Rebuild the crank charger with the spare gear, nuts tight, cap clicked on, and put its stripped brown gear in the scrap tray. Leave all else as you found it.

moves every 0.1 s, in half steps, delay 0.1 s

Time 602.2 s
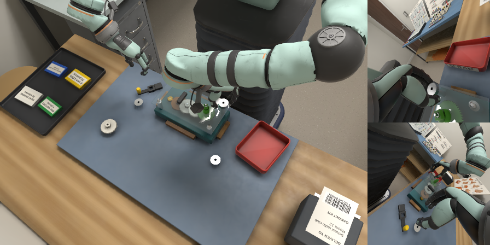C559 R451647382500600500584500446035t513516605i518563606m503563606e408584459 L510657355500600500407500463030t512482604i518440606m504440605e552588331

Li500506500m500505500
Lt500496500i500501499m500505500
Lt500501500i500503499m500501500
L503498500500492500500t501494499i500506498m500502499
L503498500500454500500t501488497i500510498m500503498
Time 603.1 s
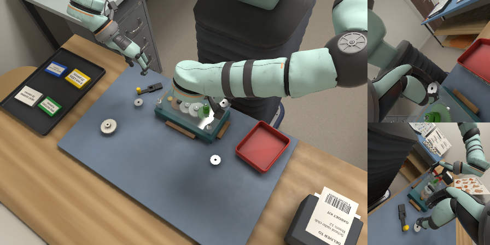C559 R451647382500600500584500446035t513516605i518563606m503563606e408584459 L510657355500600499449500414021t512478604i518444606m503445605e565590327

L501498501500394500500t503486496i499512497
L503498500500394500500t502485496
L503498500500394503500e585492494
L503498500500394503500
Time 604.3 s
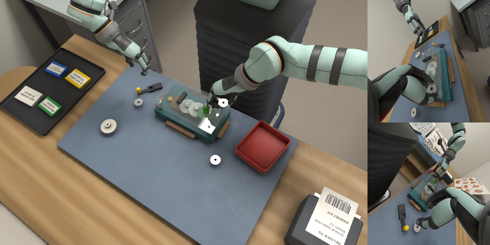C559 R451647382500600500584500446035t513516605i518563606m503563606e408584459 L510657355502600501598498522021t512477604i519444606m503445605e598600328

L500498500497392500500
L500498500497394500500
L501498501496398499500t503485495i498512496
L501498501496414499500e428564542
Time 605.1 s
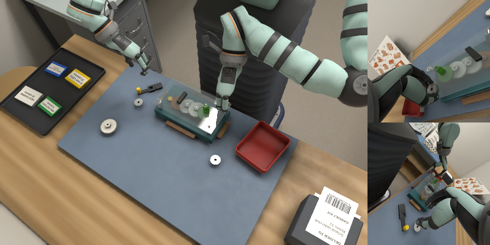C559 R451647382500600500584500446035t513516605i518563606m503563606e408584459 L510657355500600500522500597021t513478604i517444605m503445605e578622339

Lt502486497i500510497
L501498501500508500500t501494499i500504499m500501500
L503498500500540500500t500501500i500499500m500499500
L501498501500574500500t500501500
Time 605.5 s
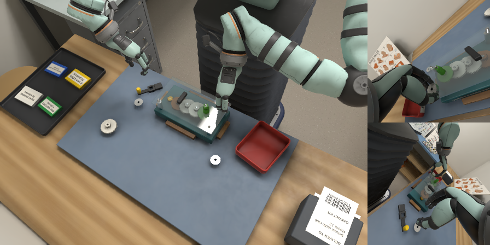C559 R451647382500600500584500446035t513516605i518563606m503563606e408584459 L510657355500600500529500596022t513478604i518444606m503445605e582621337

L501498501500594500500t499502500i500498500m500498500
L501496501501604501500t499502500i500498500m500498500e575414461
L501496501501608501500t499503500i500497500m500496500
L504496501501608501500m500497500
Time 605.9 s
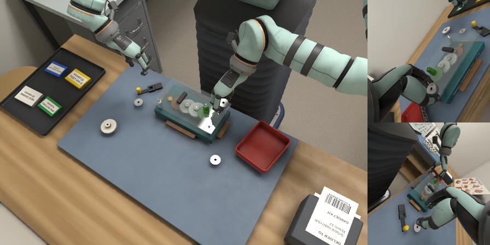C559 R451647382500600500584500446035t513516605i518563606m503563606e408584459 L510657355501600499590499544027t513481604i517441606m503442605e596605330

L504496501503608500500i500497500m500497500
L503496503503608500500t501500500i500499500e489400473
L500494500504600501500
L498494493503588500500
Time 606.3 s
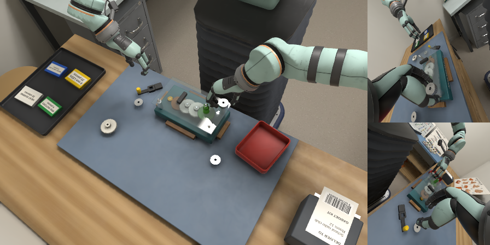C559 R451647382500600500584500446035t513516605i518563606m503563606e408584459 L511657355501600499594498465031t513483604i517439606m503439605e595585325

L498496496501586501500e462490494
L499496501503596500500t499500500
L502494504503606500500
L502494504503608500500
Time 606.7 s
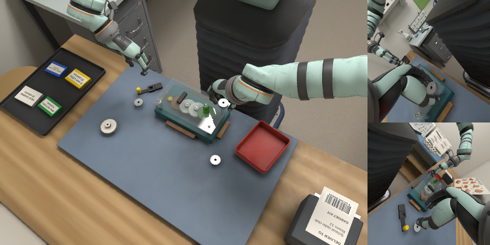C559 R451647382500600500584500446035t513516605i518563606m503563606e408584459 L510657354500600499546499411031t513483604i517439606m503439605e585587324

L500496503501606499500
L500496503500606497500
L500496503500608497500
L500498503499608499500e409490519
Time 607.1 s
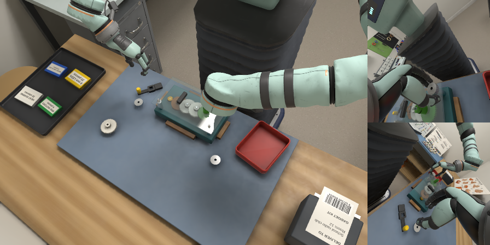C559 R451647382500600500584500446035t513516605i518563606m503563606e408584459 L510657354499600500467500406031t512483604i517439606m503439605e567589326

L501498501499606499500
L503496503497606497500
L504496501497594497500
L503496500499554499500
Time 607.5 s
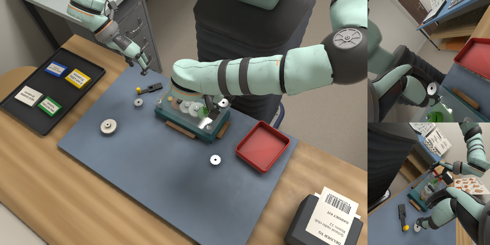C559 R450647382500600500584500446035t513516605i518563606m503563606e408584459 L510657355500600501410500456031t512483604i517439606m503439605e553587330

hold
hold
hold
Lt500499500i500502500m500501500
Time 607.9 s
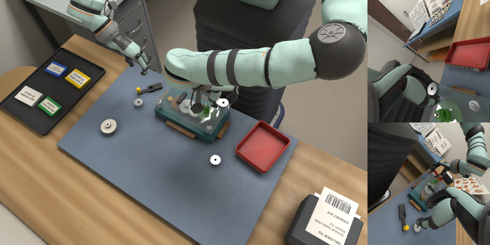C559 R451647382500600500584500446035t513516605i518563606m503563606e408584459 L510657355500600500407500462031t512483604i517439606m503439605e551587331

Lt500495500i500506500m500505500
Li500506500
Li500506500m500505500
Lt500501500i500501499m500505500
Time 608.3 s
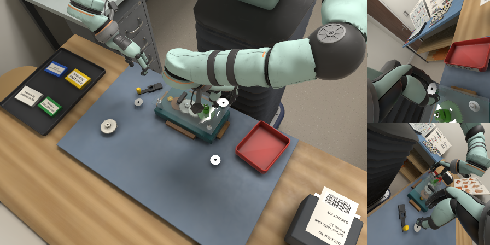C559 R451647382500600500584500446035t513516605i518563606m503563606e408584459 L510657355500600500407500462024t512479605i518443606m503444605e551587331

L501498501500494500500t500499500i500504499m501500500
L501498501499456501500t501492498i500507498m501502499
L503498500499414501500t501486496i500511497m501503498
L503498500500398500500t502484496i499512497m500505498
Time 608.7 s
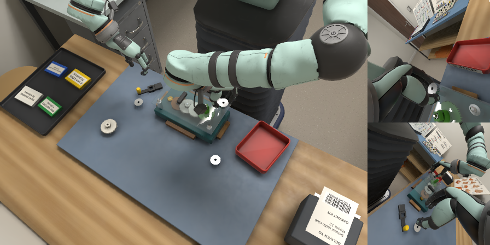C559 R450647382500600500584500446035t513516605i518563606m503563606e408584459 L510657355500600499425499433022t512478604i518444606m504444605e556588329

L503498500500394500500t503484496i499512497
L503498500501392501500e581504480
L503498500501392501500
L503498500501394501500i499513496
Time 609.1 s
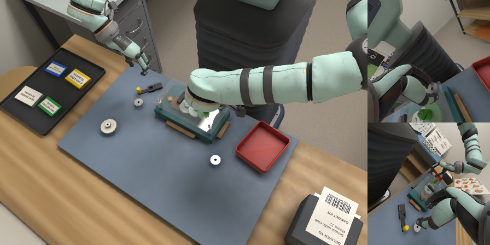C559 R451647382500600500584500446035t513516605i518563606m503563606e408584459 L510657355501600499498499400021t512478604i518444606m503445605e573588325

L504498501500394503500
L504498501499392501500e579476497
L503498500499394501500
L503498500500404503500
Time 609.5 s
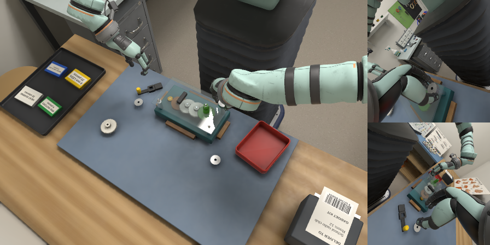C559 R451647382500600500584500446035t513516605i518563606m503563606e408584459 L510657354501600499564498423021t512478604i518444606m503445605e589583324

L504498501501414501500e535492503
L504498504501416501500
L504498504500410503500
L503498503499404501500
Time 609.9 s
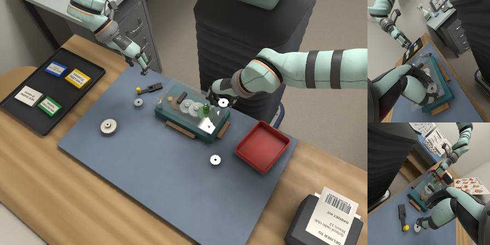C559 R450647382500600500584500446035t513516605i518563606m503563606e408584459 L510657354501600500599499489021t511478604i518444606m503445605e597588326

L502498504499396501500
L500498503497392503500
L500498503497392503500
L500498503497394500500
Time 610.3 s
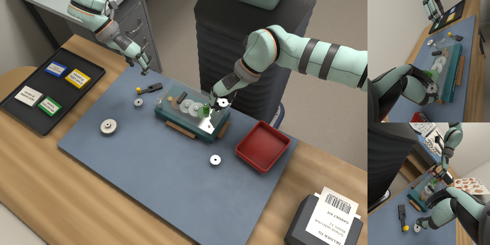C559 R451647382500600500584500446035t513516605i518563606m503563606e408584459 L510657354500600501576499565021t512478604i518444606m503446605e592607330

L501498501497398500500t504484495
L500498503497408500500e423560535
L499496501496446499500
L499496501496482499500
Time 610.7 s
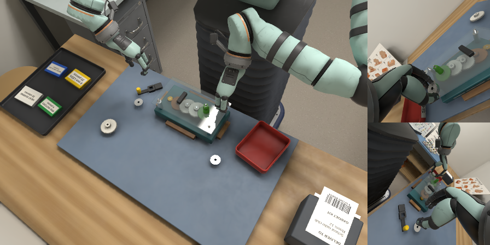C559 R451647382500600500584500446035t513516605i518563606m503563606e408584459 L510657355500600501526499597021t512478604i518444606m503446605e578619336

hold
hold
Lt504487496i500510497m500502499
L501498501500508500500t502495499i500504499m500501500
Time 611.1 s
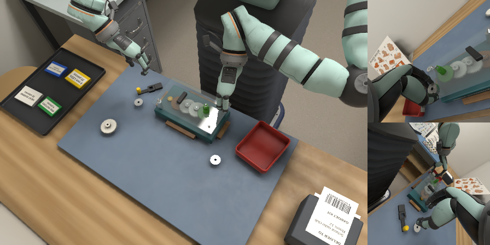C559 R451647382500600500584500446035t513516605i518563606m503563606e408584459 L510657354500600500522500597021t512478604i518444606m503446605e577619336

L501498501501542499500t500501500i500499500m500499500e536480485
L501498501500582500500
L500498503500602500500t499502500i500498500m500498500
L501496501500608500500t499502500i500498500m500497500e575420469
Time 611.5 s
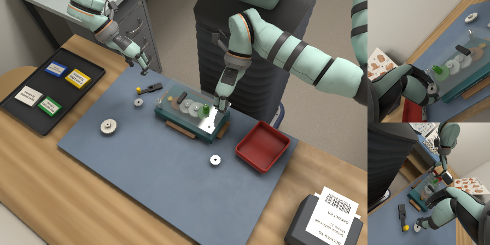C559 R451647382500600500584500446035t513516605i518563606m503563606e408584459 L510657355501600500568499574025t512480604i518442606m503444605e588610331

L501494501501610501500t500504500i500496500m500496500
L503496503503608503500t500503500
L503498503504604501500t501501500m500497500
L501496501503600500500
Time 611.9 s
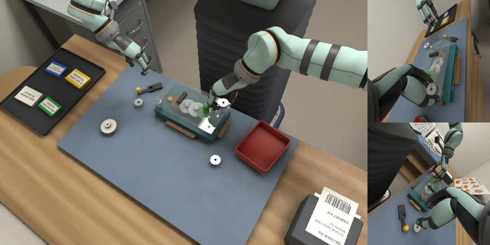C559 R451647382500600500584500446035t513516605i518563606m503563606e408584459 L510657355502600499600498500031t512483604i518439606m503440605e598593327

L501494499501592501500
L501494496501584501500e459446489
L500496497501584499500e469502495
L499496501503594500500
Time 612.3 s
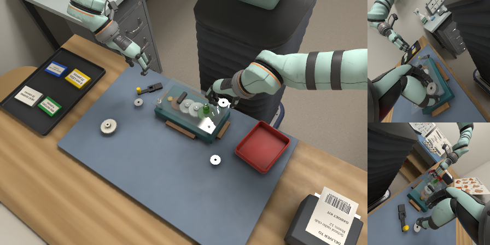C559 R451647382500600500584500446035t513516605i518563606m503563606e408584459 L510657354501600498578498438032t512483604i518438606m503439605e591583324

L500496506503604500500
L502496504503608500500
L502496504501608499500
L502496504501608499500
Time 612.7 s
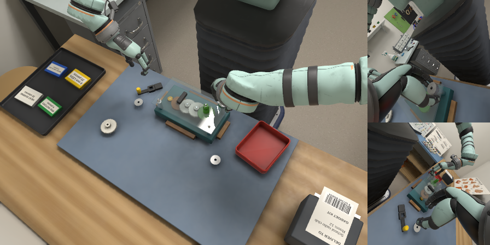C559 R451647382500600500584500446035t513516605i518563606m503563606e408584459 L510657354499600500510500400032t512483604i518438606m503439605e578589324

L500498503500608497500e404496515
L500498503499608499500
L503496503499608499500
L503496503497608497500
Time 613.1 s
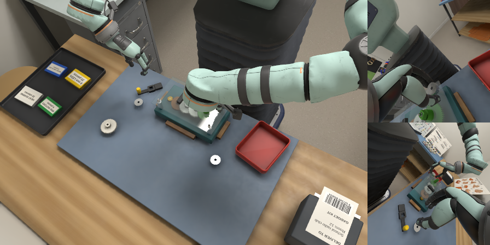C559 R450647382500600500584500446035t513516605i518563606m503563606e408584459 L510657355499600501434500425032t512483604i518438606m503439605e559588328

L501496501497598497500
L501498501499558499500
hold
hold
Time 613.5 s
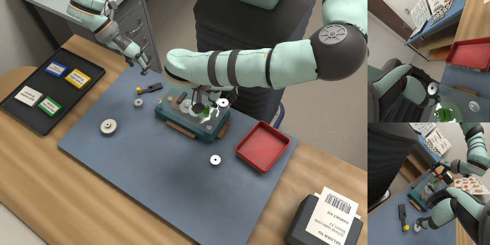C559 R450647382500600500584500446035t513516605i518563606m503563606e408584459 L510657355500600500407500462032t512483604i518438606m503439605e552587331

hold
Lt500496500i500505499m500503500
Lt500495500i500507499m500505500
Lt500495500i500506500
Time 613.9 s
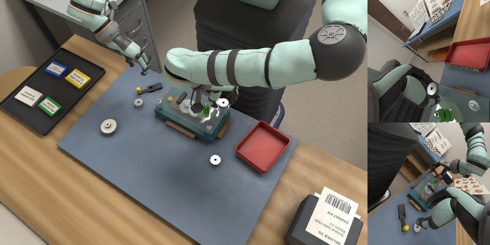C559 R451647382500600500584500446035t513516605i518563606m503563606e408584459 L510657355500600500407500462026t512480604i518441605m503441605e551587331

Lt500496500i500499500m500505500
Lt500501500i500499500m500505500
L503498500500494500500t501500500i500502500m501500500
L503498500500456500500t501494499i499507499m501501499
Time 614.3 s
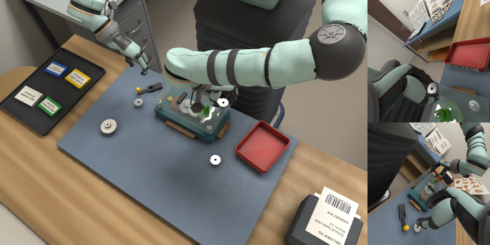C559 R451647382500600500584500446035t513516605i518563606m503563606e408584459 L510657355500600500408500460024t512480605i518441606m503445606e552587331

L503498500500414500500t501488497i499510498m501503498
L503498500500396500500t501486496i499510497m500504498
L503496500500394503500t502486496i500510497m500505498e573504478
L503496500500392503500t502485496i500511497
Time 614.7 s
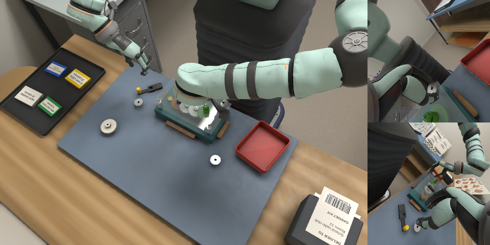C559 R451647382500600500584500446035t513516605i518563606m503563606e408584459 L510657355500600499457499410021t512477604i518443605m504444605e564588326

L503496500501392501500
L503496500501392501500
L503496500501392501500e585488494
L503498500499394501500
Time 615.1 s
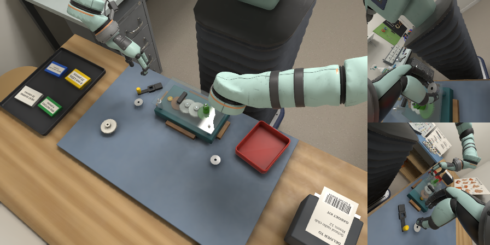C559 R451647382500600500584500446035t513516605i518563606m503563606e408584459 L510657354501600499547499412021t512477604i519443605m504444605e583588324

L503498500499394501500
L503498500500402503500
L503498503501412501500e538492503
L503498506501414501500
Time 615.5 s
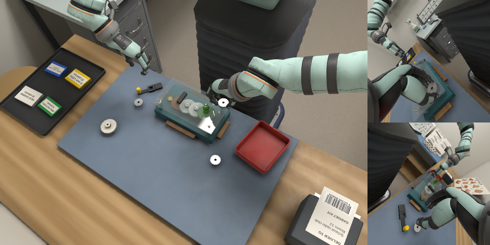C559 R451647382500600500584500446035t513516605i518563606m503563606e408584459 L510657354502600500594498465021t511477604i519444605m504445605e593583324

L502498504500408503500t504485496
L502498504499402501500
L500496503499396501500
L500496503497392503500
